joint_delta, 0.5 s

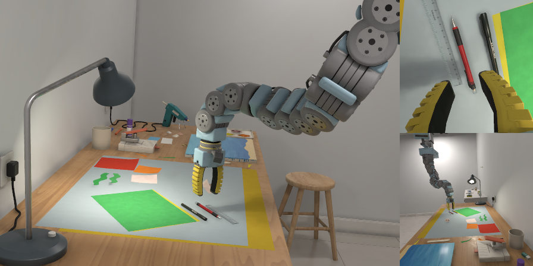R joints -76 9 28 14 48 -32 16, 543 342 56, 0 0 -100, -55 83 0, 40. Torso joints 348. Base. Camera -975 321 555, 98 4 -21, 5 -100 8

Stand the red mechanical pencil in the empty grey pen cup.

R478523479460429525428481 B500500500
